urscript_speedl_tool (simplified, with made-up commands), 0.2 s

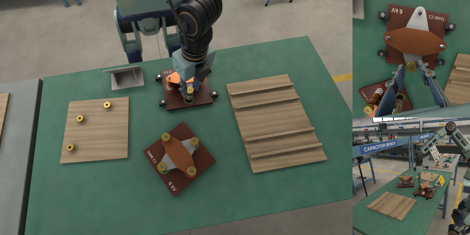R 35 498 279, 0 100 0, 83 0 55, 37. Base. Camera 602, -3 94 33, 100 3 0

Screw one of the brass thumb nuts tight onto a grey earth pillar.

speedl(in_tool([0.000, 0.000, -0.002, -0.03, 0.01, -0.14]), a=5)
rq_move(186)
set_base([0.000, 0.000, 0.00])
